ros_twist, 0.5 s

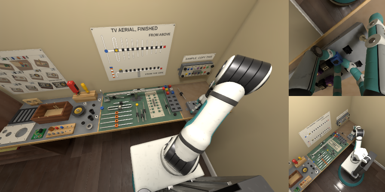R 363 -411 47, 0 -2 -100, 100 -9 0, 19, tips 0 -19 145, 100 -32 140, 9 14 145, -8 15 144, -90 -29 145. Base. Camera 15 169 758, 63 -15 -76, -23 -97 0

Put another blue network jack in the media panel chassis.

twist: {linear: {x: 0.002, y: -0.002, z: 0.018}, angular: {x: 0.00, y: 0.00, z: 0.00}}
gripper: {position: 0.000}
thumb: {thumb_x: 0.000, thumb_y: -0.065, thumb_z: 0.057}
index: {index_x: 0.000, index_y: 0.000, index_z: 0.000}
middle: {middle_x: 0.019, middle_y: 0.053, middle_z: 0.043}
ring: {ring_x: -0.017, ring_y: 0.053, ring_z: 0.043}
little: {little_x: 0.000, little_y: 0.000, little_z: 0.000}
cmd_vel: {linear: {x: 0.000, y: 0.000}, angular: {z: 0.000}}
